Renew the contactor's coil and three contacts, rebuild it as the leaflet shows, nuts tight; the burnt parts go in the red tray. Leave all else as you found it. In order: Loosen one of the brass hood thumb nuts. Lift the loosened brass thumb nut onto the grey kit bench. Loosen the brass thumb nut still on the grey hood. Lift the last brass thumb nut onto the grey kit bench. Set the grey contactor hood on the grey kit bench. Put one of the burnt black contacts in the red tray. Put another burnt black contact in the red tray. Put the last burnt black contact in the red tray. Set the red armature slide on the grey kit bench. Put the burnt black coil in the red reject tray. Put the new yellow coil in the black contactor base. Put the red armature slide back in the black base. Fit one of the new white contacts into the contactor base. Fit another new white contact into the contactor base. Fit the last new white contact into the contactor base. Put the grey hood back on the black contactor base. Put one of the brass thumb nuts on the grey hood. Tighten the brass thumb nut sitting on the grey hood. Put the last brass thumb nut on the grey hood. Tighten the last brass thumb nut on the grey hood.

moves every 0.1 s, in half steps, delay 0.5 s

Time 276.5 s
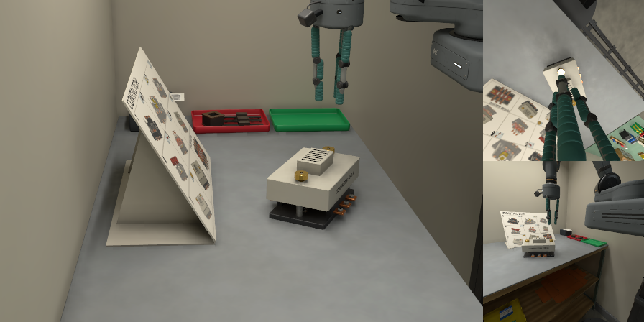C521 R547591584500600500600500495036e577478616

hold
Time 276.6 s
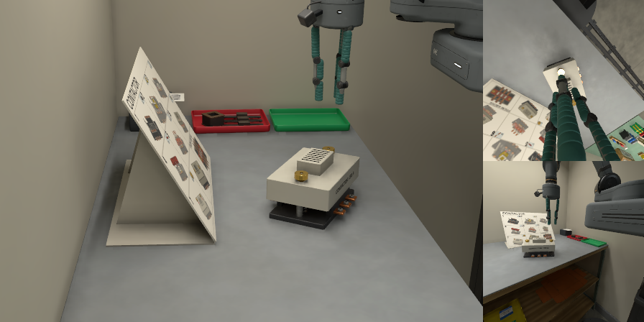C521 R547591584500600500600500495036e577478616

done
